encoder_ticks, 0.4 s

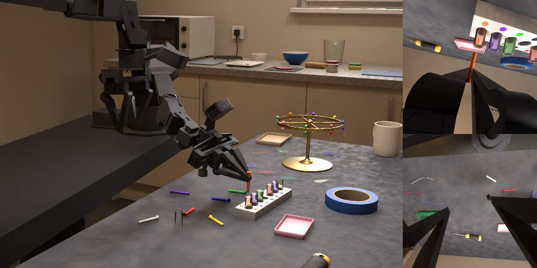R joints 42 3 93 -6 85 39, 350 -236 220, 6 -9 -99, -7 99 -10, 66. L joints 59 58 50 -71 42 87, 532 -66 91, 87 -23 -43, 26 97 1, 5. Camera 789 -1101 433, -32 92 -23, 94 33 1
2530,2087,3106,1977,3011,2492,66,2719,2706,2614,1242,2523,3041,5

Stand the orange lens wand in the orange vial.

2530,2087,3106,1977,3011,2492,66,2719,2710,2614,1217,2521,3068,0
